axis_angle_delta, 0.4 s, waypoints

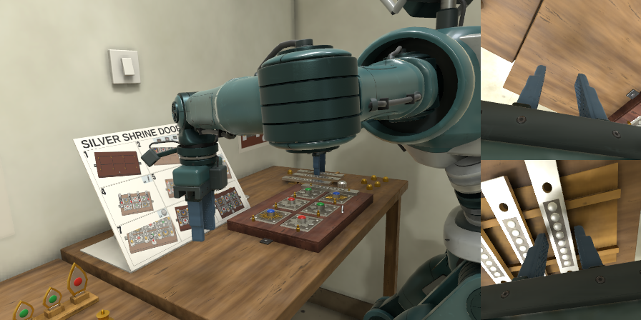R 472 -372 28, 0 -1 -100, 1 -100 1, 36. L 330 410 113, 0 0 -100, 34 -94 0, 40. Base. Camera -88 834 359, 60 -77 -21, -80 -60 -5

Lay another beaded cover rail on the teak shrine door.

right position: 0.0 0.0 -0.1; rotation: 0.68 0.19 -0.71 0.7; gripper: 0.0
left position: 0.0 0.0 0.0
base: 0.0 0.0 0.0
